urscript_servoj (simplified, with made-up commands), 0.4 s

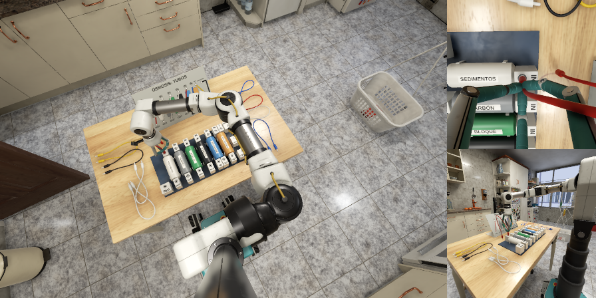R joints 86 9 -98 74 -93 80 -84, 532 97 118, 0 0 -100, 86 -51 0, 0, tips 0 -4 199, 7 3 200, -6 5 200. Torso joints 382. Base. Camera 47 -28 1121, 32 -16 -93, -44 -90 0
servoj([1.5015, 0.1624, -1.7044, 1.2842, -1.6235, 1.4032, -1.4705])
rq_move(255)
set_thumb([0.000, -0.004, 0.199])
set_index([0.007, 0.003, 0.200])
set_middle([-0.006, 0.005, 0.200])
set_torso([0.382])
set_base([0.000, 0.000, 0.0000])

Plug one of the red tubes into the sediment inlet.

servoj([1.4679, 0.1558, -1.7210, 1.2601, -1.6447, 1.3740, -1.4815])
rq_move(98)
set_thumb([0.000, 0.049, 0.165])
set_index([-0.055, -0.032, 0.147])
set_middle([0.059, -0.034, 0.145])
